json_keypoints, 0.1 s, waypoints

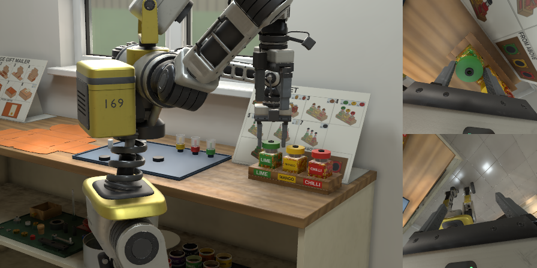R 279 -197 1180, 0 0 -100, 0 -100 0, 110. L 501 202 966, 0 0 -100, 92 -39 0, 63. Base. Camera -405 -1454 1427, 37 90 -23, 93 -37 1
{"right": {"points": [279.0, -197.0, 1299.6, 279.2, -131.7, 1179.8, 279.0, -261.7, 1179.5]}, "left": {"points": [500.9, 201.9, 1085.6, 538.6, 185.8, 965.4, 462.4, 218.4, 965.7]}, "base": [0.0, 0.0, 0.000]}

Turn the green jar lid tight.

{"right": {"points": [278.5, -197.6, 1299.6, 278.7, -132.4, 1179.8, 278.5, -262.4, 1179.5]}, "left": {"points": [500.4, 203.1, 1086.0, 537.6, 221.4, 965.8, 462.3, 184.4, 966.2]}, "base": [-0.1, 0.0, 0.000]}
